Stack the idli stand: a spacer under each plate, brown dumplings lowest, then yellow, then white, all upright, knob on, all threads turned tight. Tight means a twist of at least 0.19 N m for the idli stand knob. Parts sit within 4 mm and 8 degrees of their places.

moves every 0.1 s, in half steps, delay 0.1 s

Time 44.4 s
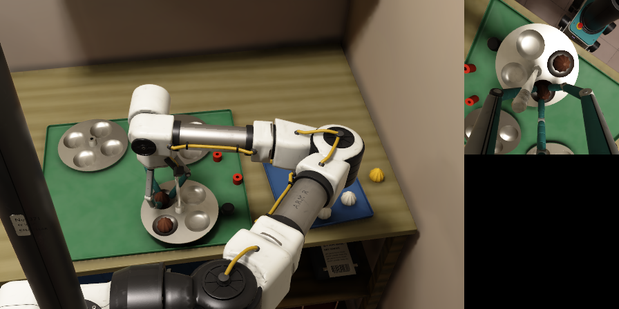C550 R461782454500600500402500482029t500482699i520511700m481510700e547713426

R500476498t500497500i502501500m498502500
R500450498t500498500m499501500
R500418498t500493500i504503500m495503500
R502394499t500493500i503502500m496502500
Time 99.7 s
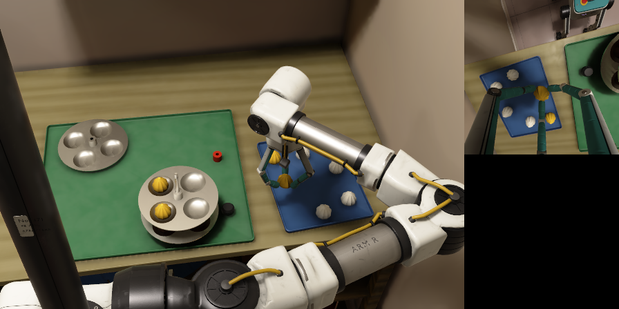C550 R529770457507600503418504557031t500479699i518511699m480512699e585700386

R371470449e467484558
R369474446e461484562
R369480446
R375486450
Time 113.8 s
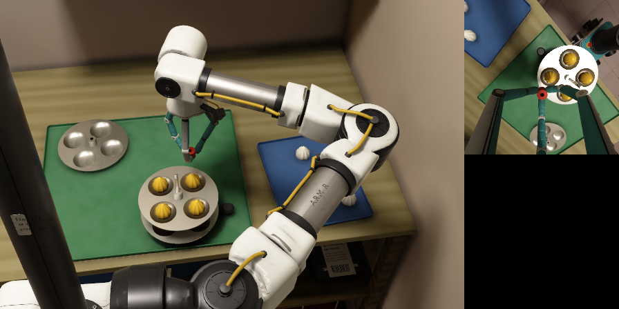C550 R477754465500600501410500457017t500486699i513508699m487508699e557692420

R468454414
R475476434t500512496i481490492
R485492461
R493498480
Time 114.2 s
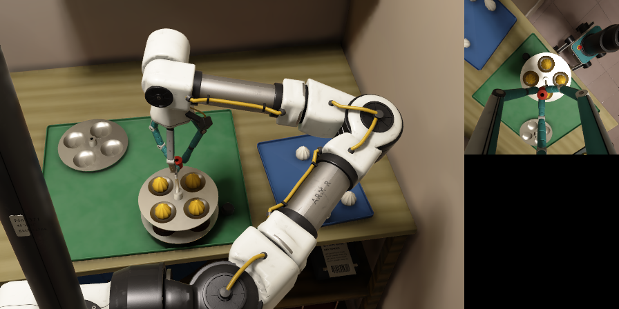C550 R471744448500600501410500457017t500486699i513508699m487508699e557686420

hold
hold
hold
hold
R498508500
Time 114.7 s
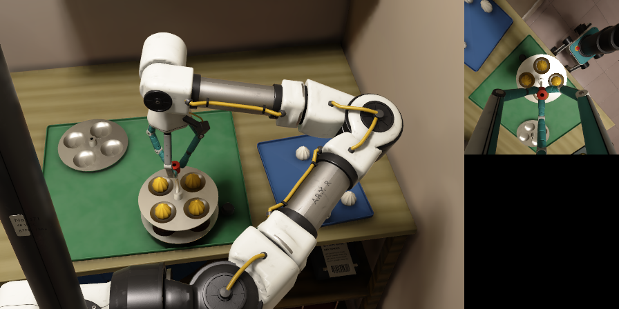C550 R471744446500600500410500457017t500486699i513508699m486508699e557686420

R498518500
R498526500
R498528500m519491493
R499540498
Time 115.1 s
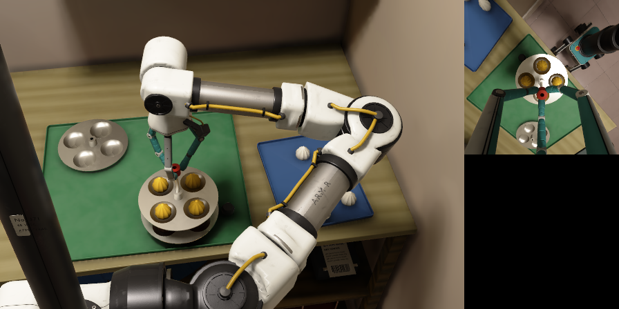C550 R471747446500600500410500457017t500486699i513508699m486508699e557688420

R499554498
R499566498
R499566498
R497556497
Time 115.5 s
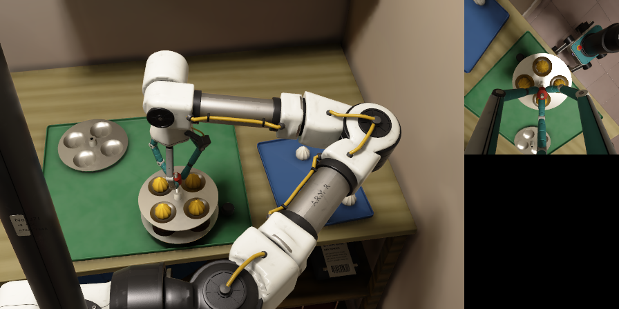C550 R471756446500600500410500457017t500486699i513508699m487508699e557692420

R497538497
hold
R499508498
hold
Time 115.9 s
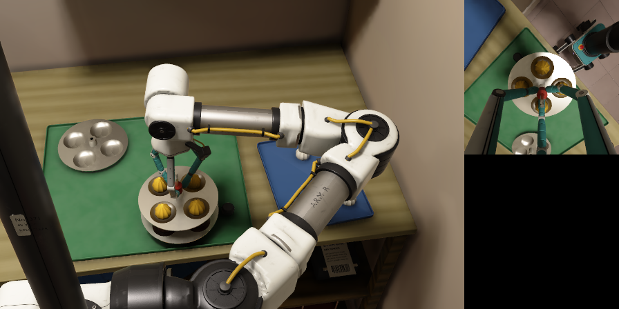C550 R471763446500600500410500457017t500486699i513508699m487508699e558696420

hold
hold
Rt500511497i481491492
Rt500506499i490495497m509495497
Rt500500499i500499500m500500501
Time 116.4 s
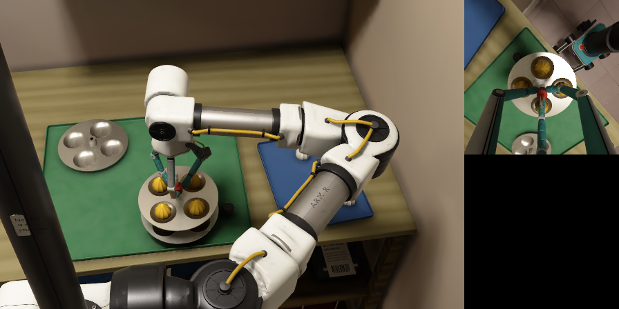C550 R471763446500600500410500457017t500486699i513508699m487508699e558697420

R496498499t500499500i501500500m499501500
Rt500499500i501501500
Rt500498500i501501500m499501499
R499500498t500498500i502501500m498501500
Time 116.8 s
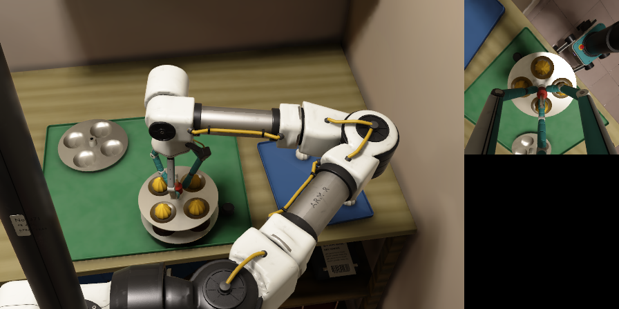C550 R471763447500600500410500457021t500484699i515509700m485509700e558697420

R499488498t500495500i504502500m496502500
R496470499t500495500
R484452504e488472507
R467446514
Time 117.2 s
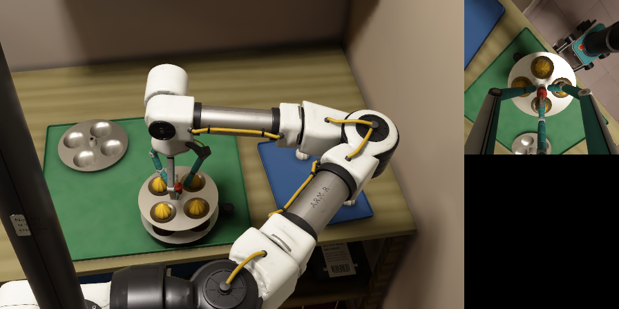C550 R471762447500600500410500457030t500479699i519511700m482511700e558696420

R445460529
R424488549
R407514565
R402532578
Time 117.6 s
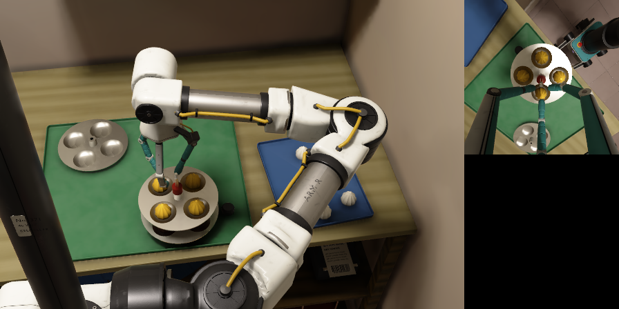C550 R465755450500600500410500457032t500478699i520511700m481511700e551692425

R404538587
R409538590e404516544
R412538593
R412538595
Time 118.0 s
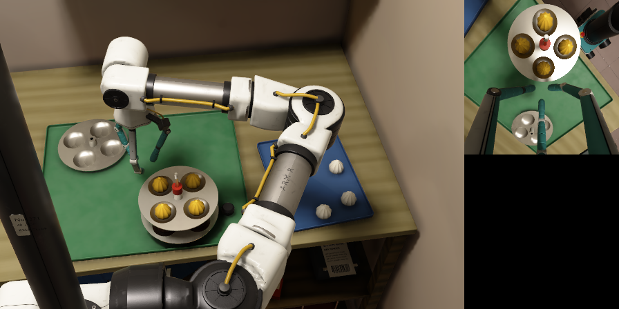C550 R448761464500600499410500457032t500478699i520511700m481511700e534695434

R410540593
R410540593
R409540590
R406542587
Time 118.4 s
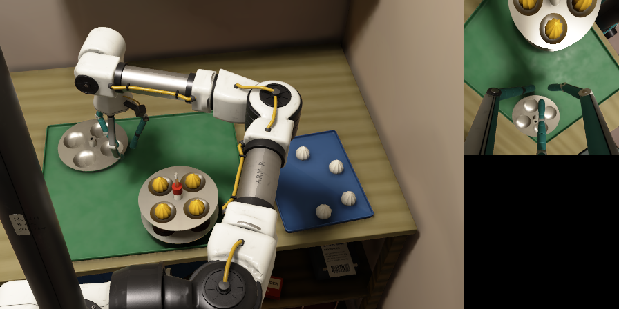C550 R434768480500600499410500457032t500478699i520511700m481511700e516698440

R405544583
R406544579
R417540568
R433534553
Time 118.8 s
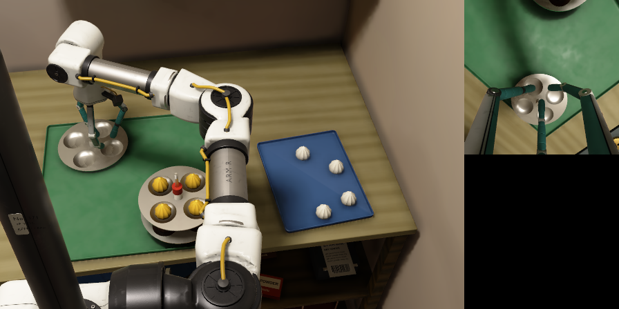C550 R419775494500600499410500457032t500478699i520511700m481511700e494702441

R454524534
R475512516
hold
hold
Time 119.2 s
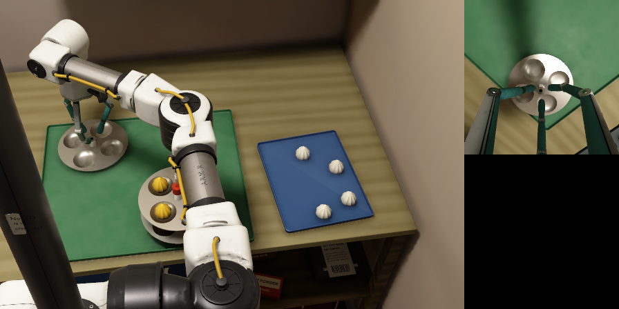C550 R410780502500600499410500457032t500478699i520511700m481511700e478705439

R499498498
hold
R499500498t500502501i498499500m502499500
R499518498t500502500i495497499m504497499e490504498
